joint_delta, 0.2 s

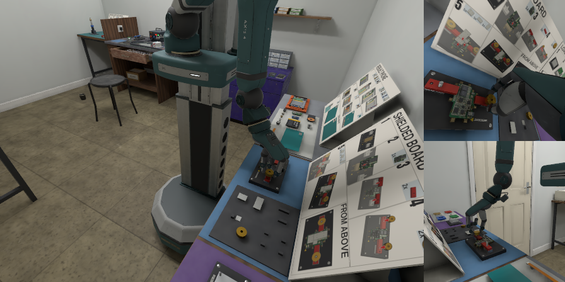R joints -64 49 125 -32 0, 249 430 49, 1 1 -100, 43 90 2, 9, tips 8 29 125, 21 60 126, 7 45 69. Torso joints 768. Base. Camera 742 462 483, -73 -35 -58, -46 89 4

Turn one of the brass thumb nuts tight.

R500500500501500491t510511497i496492497m500500499 B500500500
